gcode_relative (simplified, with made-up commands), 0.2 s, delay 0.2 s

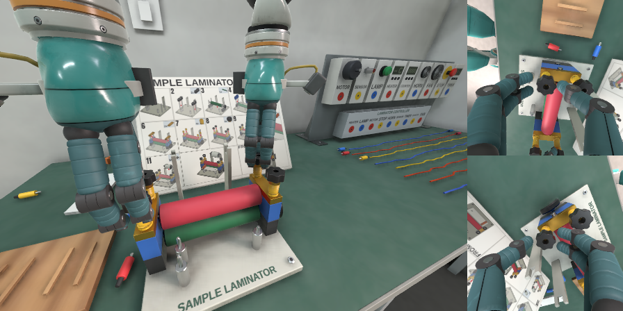R 463 -46 145, 1 -1 -100, -98 19 -1, 35, tips 0 -27 146, 12 26 147, -12 25 147. L 343 114 144, -1 1 -100, 91 41 0, 35, tips 0 26 146, 12 -26 147, -12 -25 147. Base. Head 0 26. Camera 200 0 267, 90 0 -44, 0 -100 0

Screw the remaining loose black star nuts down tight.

T1 G91 G1 X0.0 Y0.0 Z0.0 A0.0 B0.0 C18.3 S33.5
T1 M100 (thumb) 0.0 2.4 0.0
T1 M100 (index) 0.0 -2.1 0.1
T1 M100 (middle) 0.0 -2.0 0.0
T2 G91 G1 X0.0 Y0.0 Z0.0 A0.0 B0.0 C6.0 S23.7
T2 M100 (thumb) 0.0 -2.4 0.0
T2 M100 (index) 0.0 2.9 0.0
T2 M100 (middle) 0.0 2.9 0.0
